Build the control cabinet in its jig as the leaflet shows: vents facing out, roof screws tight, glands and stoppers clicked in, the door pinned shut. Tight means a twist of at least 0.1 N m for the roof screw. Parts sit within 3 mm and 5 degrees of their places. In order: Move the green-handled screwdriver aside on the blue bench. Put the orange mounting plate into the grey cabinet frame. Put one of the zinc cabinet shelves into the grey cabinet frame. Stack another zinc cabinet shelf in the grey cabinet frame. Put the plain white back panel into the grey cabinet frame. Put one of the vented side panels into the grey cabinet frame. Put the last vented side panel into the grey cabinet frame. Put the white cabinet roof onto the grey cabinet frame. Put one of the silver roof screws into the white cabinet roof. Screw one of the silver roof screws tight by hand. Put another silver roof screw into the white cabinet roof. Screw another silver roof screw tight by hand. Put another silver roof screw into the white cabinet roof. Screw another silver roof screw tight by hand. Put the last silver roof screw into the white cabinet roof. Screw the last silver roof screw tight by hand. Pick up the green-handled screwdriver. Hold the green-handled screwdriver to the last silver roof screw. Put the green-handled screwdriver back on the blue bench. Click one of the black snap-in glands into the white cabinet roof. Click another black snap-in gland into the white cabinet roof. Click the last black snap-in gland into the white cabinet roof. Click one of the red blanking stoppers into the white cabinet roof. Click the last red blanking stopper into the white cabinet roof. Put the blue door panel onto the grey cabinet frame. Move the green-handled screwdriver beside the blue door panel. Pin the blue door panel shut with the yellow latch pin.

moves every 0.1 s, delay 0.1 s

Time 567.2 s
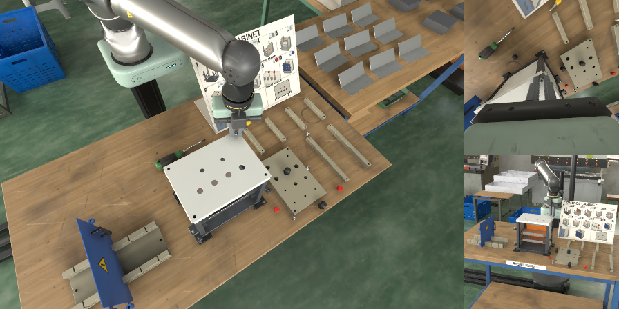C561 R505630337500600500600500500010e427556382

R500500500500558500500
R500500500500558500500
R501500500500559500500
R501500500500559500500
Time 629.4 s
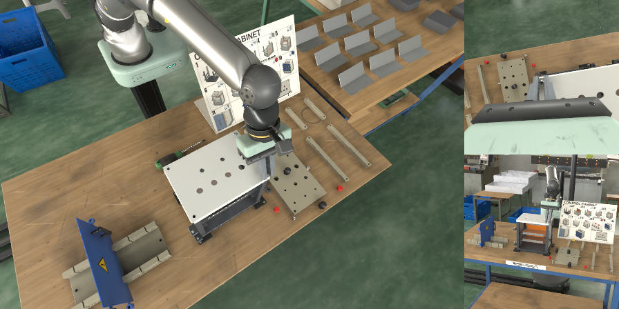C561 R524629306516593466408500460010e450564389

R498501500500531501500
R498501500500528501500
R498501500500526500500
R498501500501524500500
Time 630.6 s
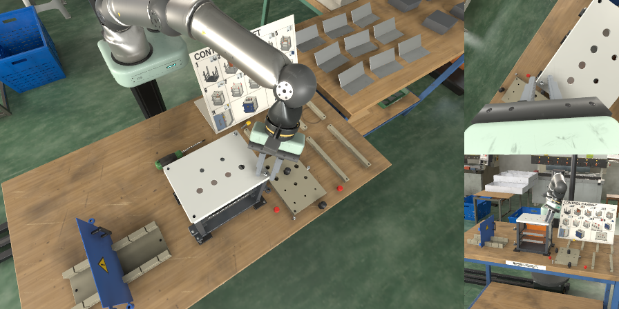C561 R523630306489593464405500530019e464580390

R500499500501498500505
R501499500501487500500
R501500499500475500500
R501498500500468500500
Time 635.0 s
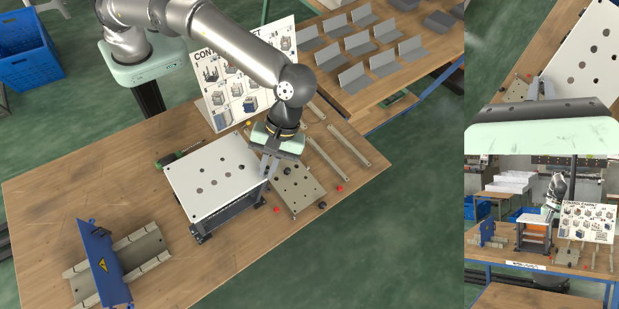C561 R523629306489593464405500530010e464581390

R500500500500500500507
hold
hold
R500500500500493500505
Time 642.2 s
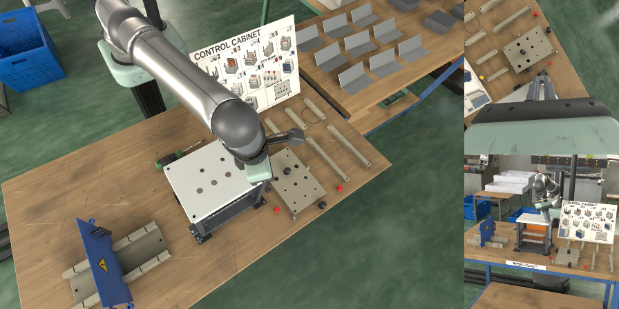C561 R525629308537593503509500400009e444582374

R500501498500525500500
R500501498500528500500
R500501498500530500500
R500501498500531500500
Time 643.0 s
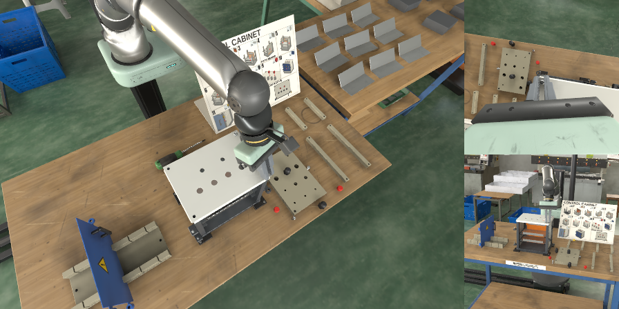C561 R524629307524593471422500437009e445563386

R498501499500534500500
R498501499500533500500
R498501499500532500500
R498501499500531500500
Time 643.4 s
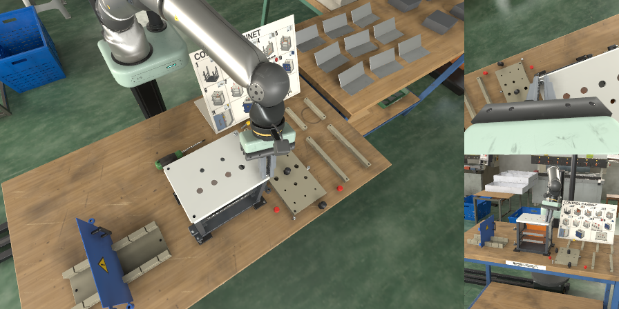C561 R524629306509593463403500477009e452565390

R498501499500529500500
R498501499500526500500
R498501500500523500500
R499501500500517500500
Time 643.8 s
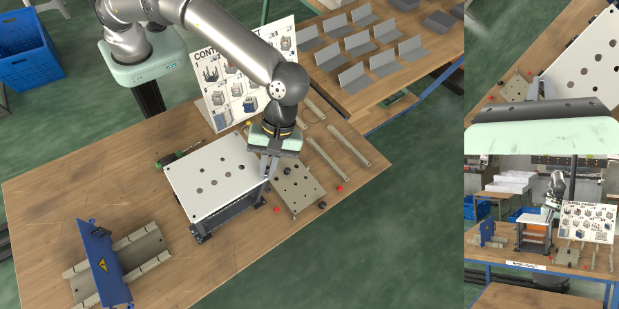C561 R523629306493593463402500520009e461574391

R499501500500508500500
hold
hold
R499501499500500500514
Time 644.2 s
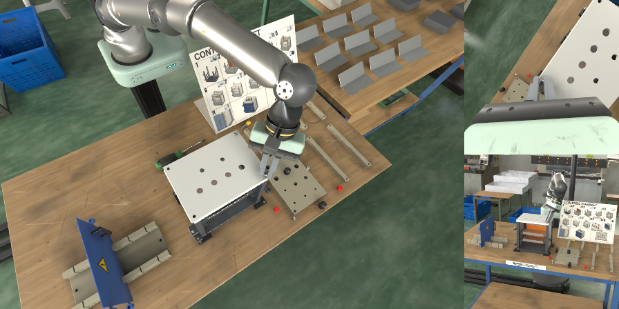C561 R523629307489593464405501531009e464580390

R499501499501500500507
hold
hold
R501499500500493500505
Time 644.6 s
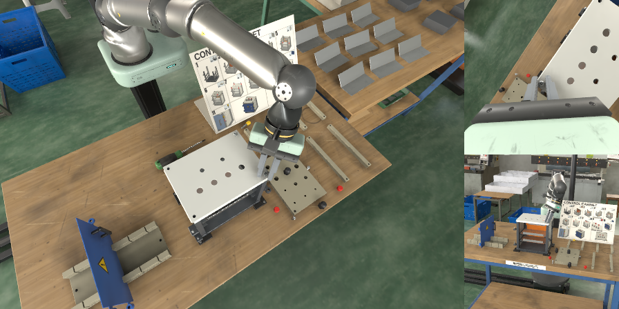C561 R522630306489593465405500531016e464581390

R502499500500480500500
R501499500500470500500
R502499500500466500500
R502499500500462500500
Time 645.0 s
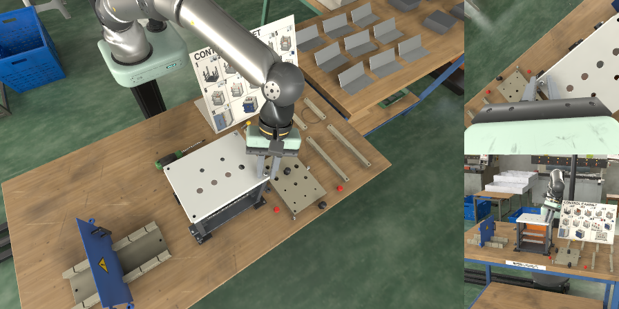C561 R523629306503593463400500491021e457568391

R502499501500460500500
R502499501500458500500
R503500501500456500500e471500479
R502500501500457499500
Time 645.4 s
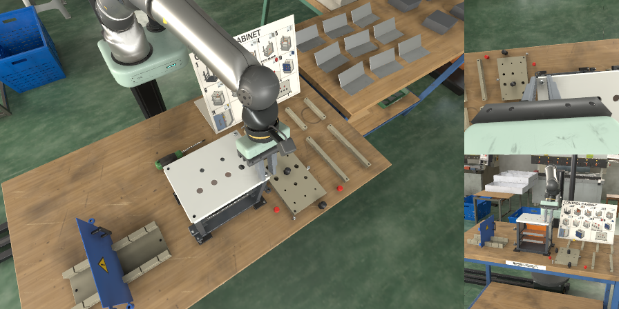C561 R524629307522593470420499440021e448563388

R500500501500457499500
R501500502500458500500
R501502502501461500500
R501501502500464500500
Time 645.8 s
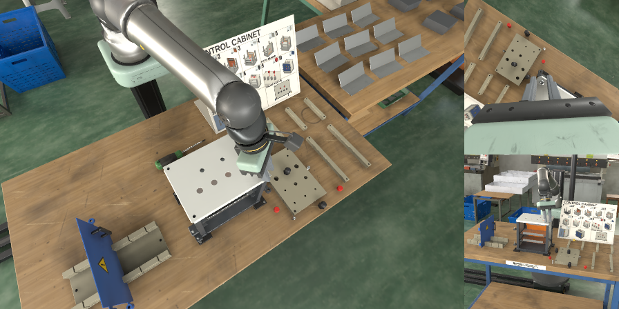C561 R525629307536593490472500404021e439569378

R500501502500467500500
R500501502500476500500
R500502501500489500500
R500500500500498500479
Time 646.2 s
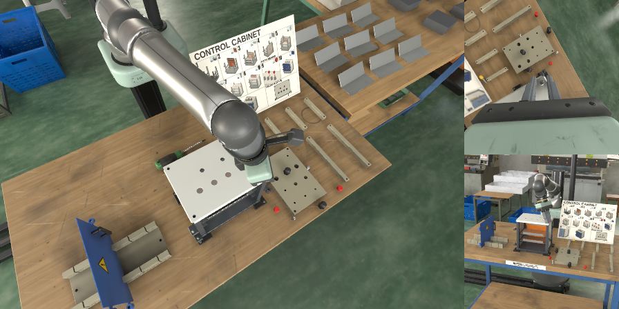C561 R525630308537593506515500401021e444583373

hold
hold
hold
R501501499500505500500
R500501499500514500500
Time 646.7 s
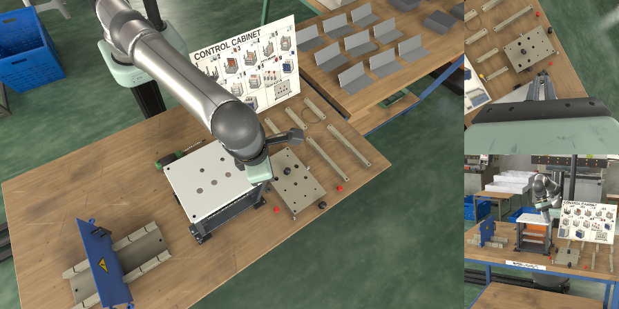C561 R525629308537593506514500401010e444583373

R500501498500521500500
R500501498500525500500
R500501498500528500500
R500501498500530500500
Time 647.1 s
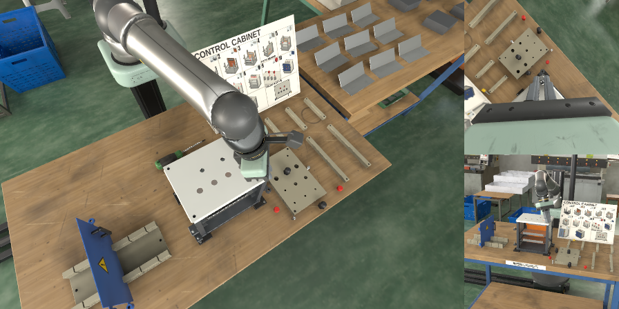C561 R525629308538593495486500401010e440574375

R500501498500531501500
R499501498500532501500
R499501498500534500500
R499501498500535500500
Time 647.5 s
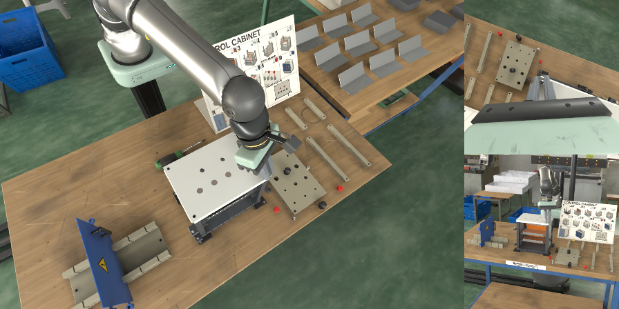C561 R524629307530593478442500419010e442565382

R499501498500535500500
R498501499500534500500
R498501499500533500500
R498501499500532500500
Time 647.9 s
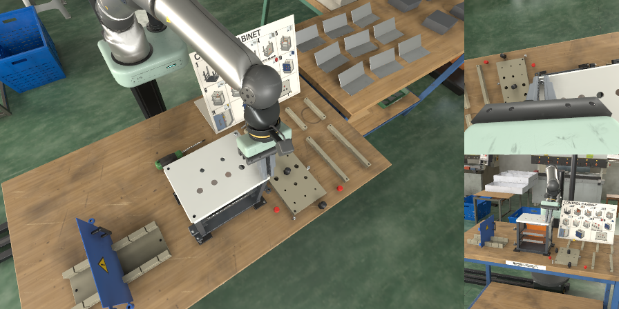C561 R524629306515593465408500460010e450564389

R498501499500531500500
R498501499500529500500
R498501499500526500500
R498501500500523500500
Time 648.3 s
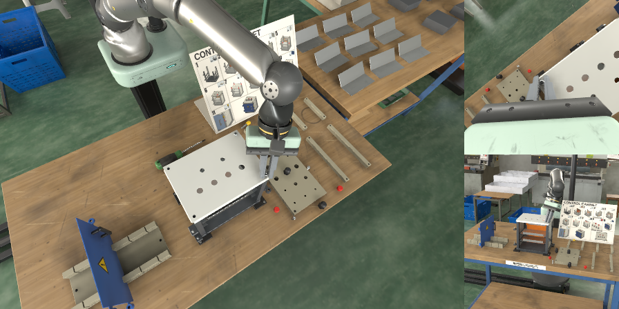C561 R523629306498593462400500506010e460571392

R498501500500517500500
R499501500500508500500
hold
hold
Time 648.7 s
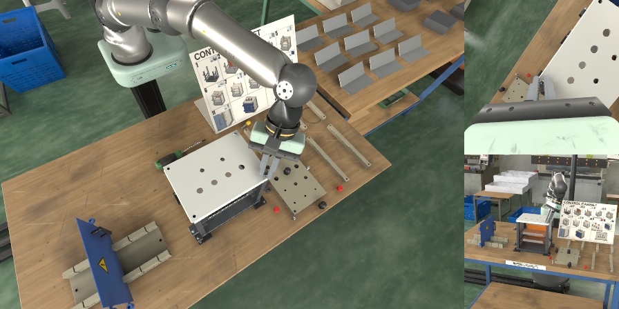C561 R523629306489593464405500531010e465581390

R499501499501500500515
R499501499501500500507
hold
hold
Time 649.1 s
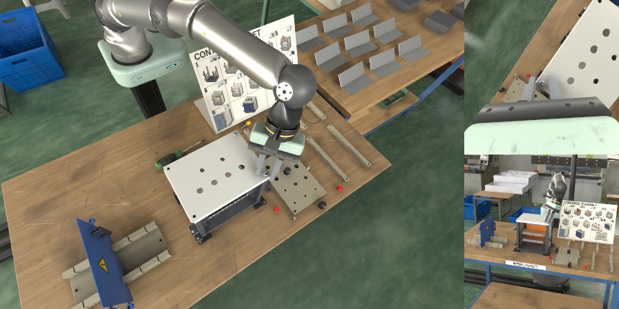C561 R522630306489593465405500531019e465582390

R501500500500497500505
R501499500500487500500
R502499500500475500500
R502499500500468500500e476466501
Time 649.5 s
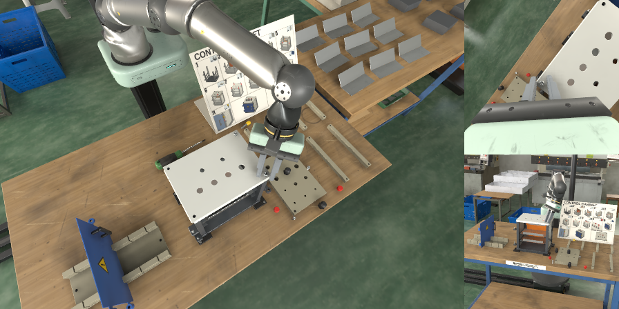C561 R523630306492593464403500522022e463578391

R502499500500464500500
R502499500500461499500
R502499501500458499500
R502499502500457500500
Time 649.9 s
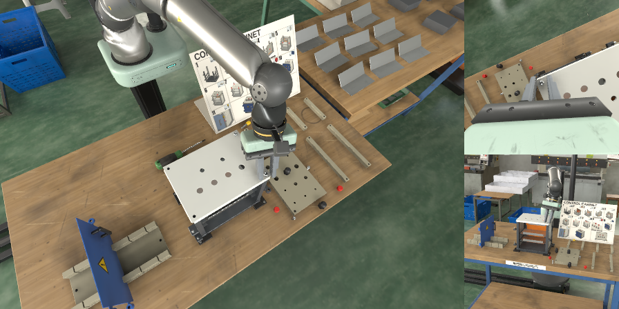C561 R524629306512593464405500469022e452565390

R502500502500457500500
R502501501500457500500
R501501501500458500500
R501500502500460500500
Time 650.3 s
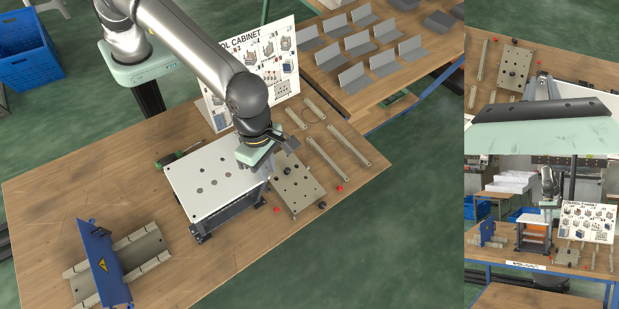C561 R525629307531593479444500417022e442565382

R501500502501462500500
R500501501501465500500
R500502501500470500500
R500501502500482500500
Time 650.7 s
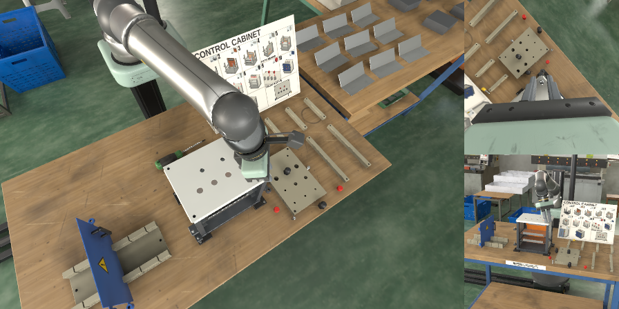C561 R525629308537593500499500400022e442578374

R500501501500494500479
hold
hold
hold
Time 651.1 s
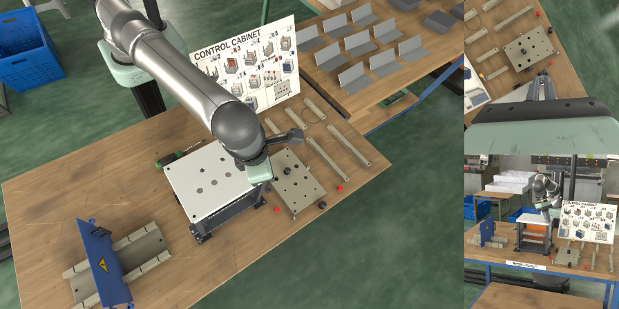C561 R525629308537593506515500401010e445583374

R501500500500502500500
R501500499500510500500
R501500499500518500500
R500501498500523500500
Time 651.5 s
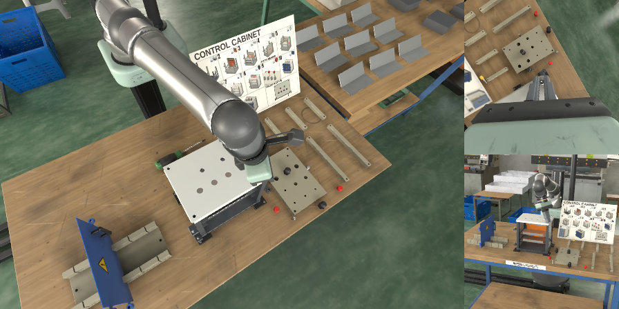C561 R525629308537593503508500400009e443581374

R500501498500526500500
R500501498500529500500
R500501498500531500500
R500501498500532500500e505484514
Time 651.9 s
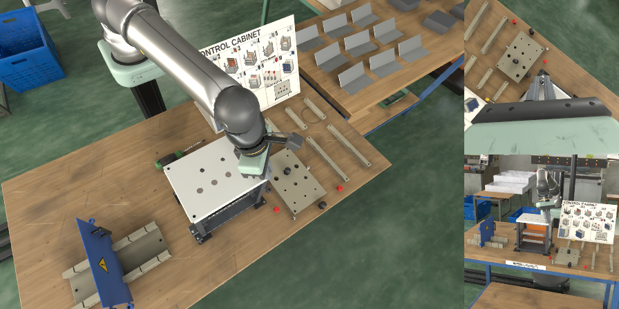C561 R525629307536593489469500405009e440570378

R499501498500533500500
R499501498500534500500
R499501498500535500500
R498501498500534500500
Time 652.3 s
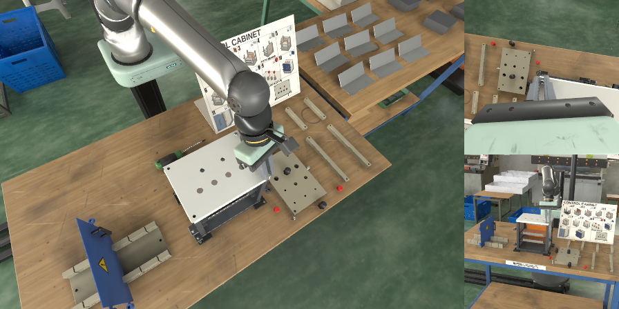C561 R524630307526593472427500432009e444564385

R498501499500534500500
R498501499500533500500
R498501499500531500500
R498501499500529500500
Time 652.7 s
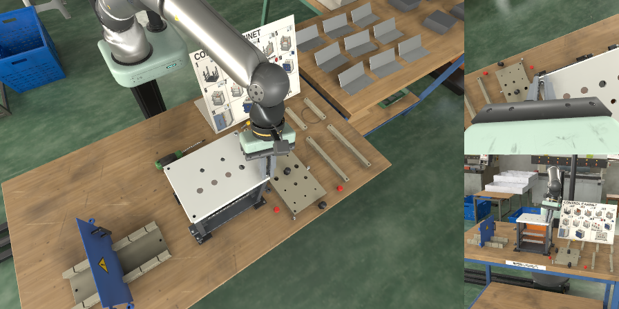C561 R524630306507593463401501483009e456567391

R498501499500528501500
R498501499500525501500
R498501500500521500500
R499501500500512500500
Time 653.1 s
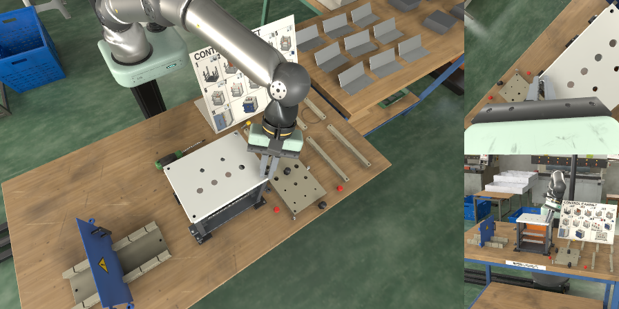C561 R523630306492593463402500520009e462576391

R499501499500504500500
hold
hold
R499501499500500500514
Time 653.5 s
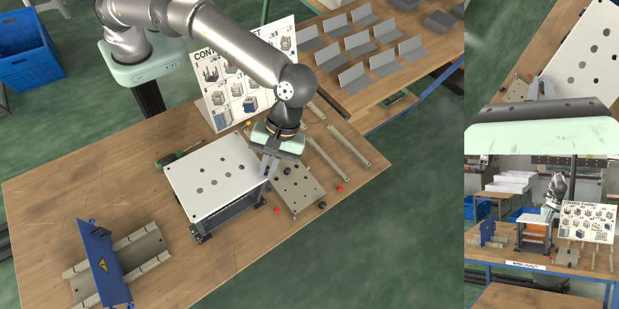C561 R523630306489593464405500531009e465581390

R499501499500500500507
R500500500
hold
R501500500500493500505
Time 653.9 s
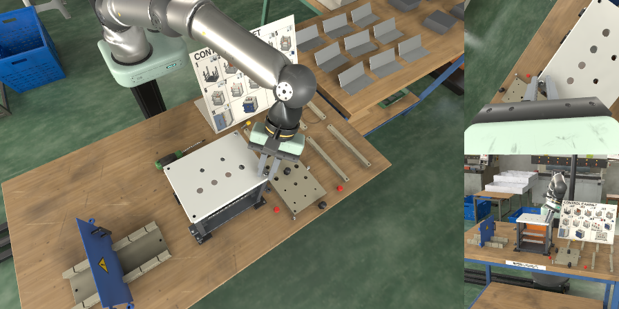C561 R522630306488593464405500531016e464581390

R502499499500481500500
R501499499500471500500
R501499500500465500500
R502499501500462500500
